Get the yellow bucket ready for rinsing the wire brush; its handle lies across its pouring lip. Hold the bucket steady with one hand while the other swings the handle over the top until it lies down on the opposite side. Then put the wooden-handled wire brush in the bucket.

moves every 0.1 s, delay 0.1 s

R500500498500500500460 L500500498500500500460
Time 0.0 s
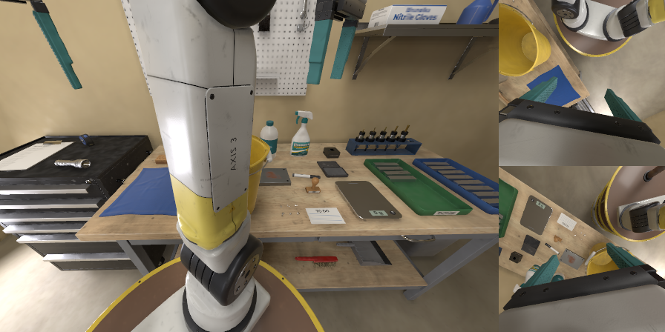C534 R542513353500600500431500428110e491483294 L415512318500600500430500428110e422484239

R500505499500502503460 L503500500500501500460
R498514499499505507460 L507502502501501500460
R498522499498508511500 L512504505502502500500
R497527499497509514460 L517506507502504499500
R497529500497510515460 L522508511502505499460
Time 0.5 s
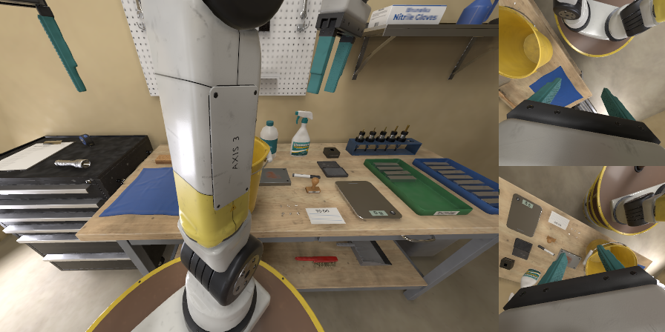C534 R541520354487599498425489435059e492483295 L419514320500600501428501430082e422484240

R496529501497510515479 L526510514502506499470
R496528500497510515500 L528511514503507499500
R497528500498510515500 L530512515503507499500
R497528500498510515500 L530511515503507499500
R497528500497510515500 L530512515503507499500
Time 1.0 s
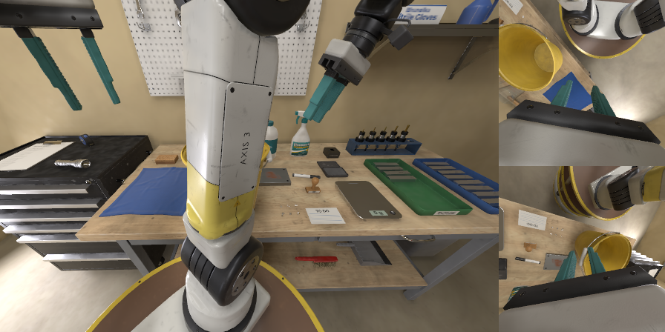C534 R539536354459591498421463451028e498484301 L434520328502600505420505440042e424483242

R496527500497510514500 L530512515504506499500
R496527501497510514500 L530511515504507499500
R495527501497510515500 L530511515503507499500
R495527501498510515500 L530512516503507498500
R494526502498510514500 L530511515503507498500
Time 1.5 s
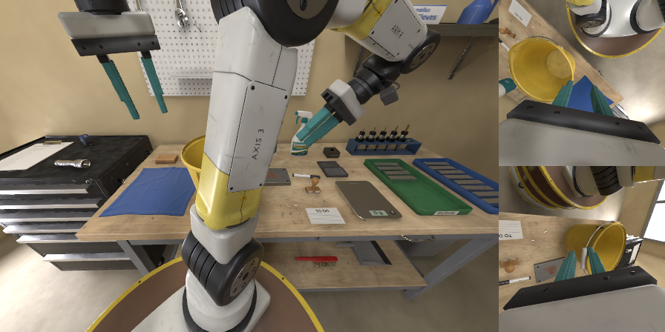C534 R536552356435576503427439469028e505486309 L450527338505599510413509451042e426484248

R493525502497510514500 L530511514503507499500
R492525502497510515500 L530511515504507499500
R491525502497510515500 L530512516504507499500
R490525503497510514500 L528511514503506499500
R489525503497510514500 L526510513503506499500
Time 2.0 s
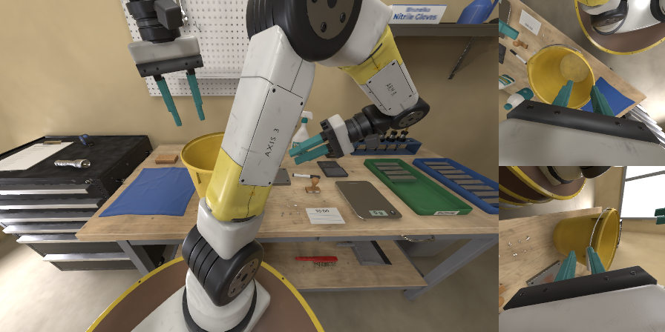C534 R532567358418555514443419486028e515490317 L467534347508599515408513464042e429485256

R489525503497510515500e521511512 L522508510503505499500
R490524503498510515500 L517506508502504499500
R491521503498509513500 L512503505
R493517502498507509500 L507502502501502499500
R496510500499505506500 L504501500
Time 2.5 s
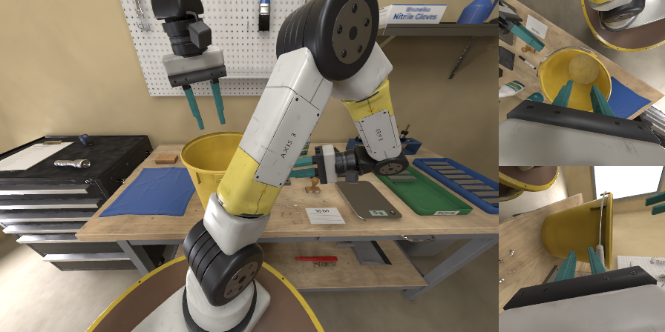C534 R526580361410532528466406498028e526496324 L477537352510598517406515471042e432486262

R498503499 L501500499
hold
hold
hold
hold
hold
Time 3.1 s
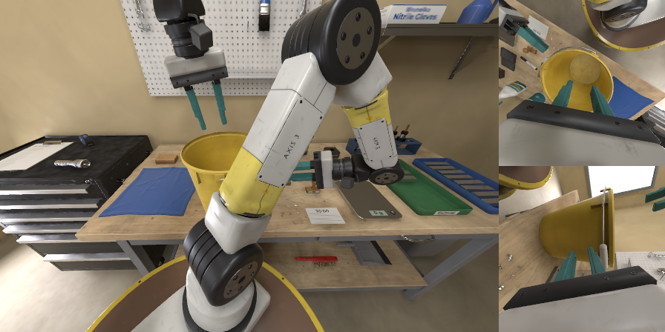C534 R525582361409529530469405500028e528498326 L477538353511598517405516472042e432486262

R500499498 L500499497
R500499497 L500498496
hold
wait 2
R491499501 L506502502501501500500
R482499503 L513504506502503500500
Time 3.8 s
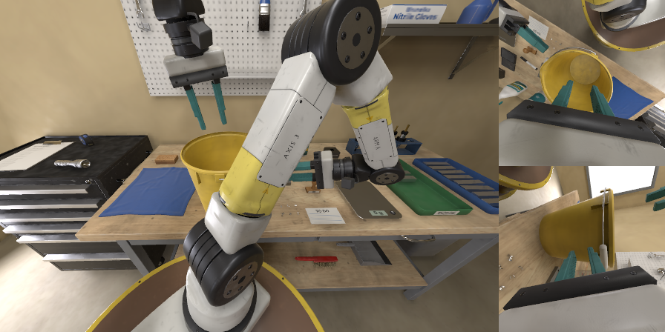C534 R525582361409529530469405500028e528498325 L477537352511598517405516472042e432486262

R480495503 L521506510502506500500
R483490503 L528508514503508499500
R490484501 L534509517504509498500
R497478499 L537510518504509498500
R499476498500500503500 L538511519504510499500
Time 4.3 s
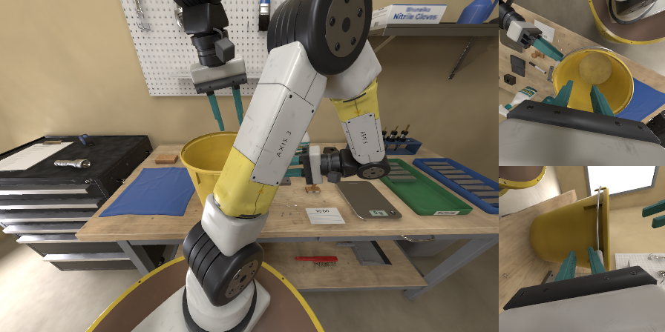C534 R517578363409530530469405500028e521494322 L490541359515597520403518484042e437488270

R498476498500500506500 L538511519505510499500
R495479499499500509500 L534513518504507499500
R491483500498500511500 L528514513503505499500
R488490501498500510500 L519512509502503499500
R488494501498500507500 L511509504
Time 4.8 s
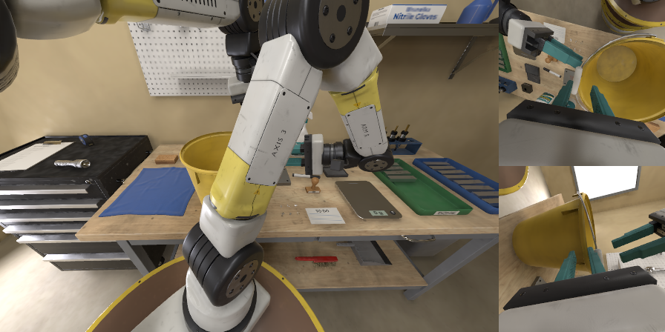C534 R514566363407519530481402502028e519492320 L509549370519595524402520500042e445495282

R492497499499500504500 L505505501
hold
hold
R500499499500500500472
hold
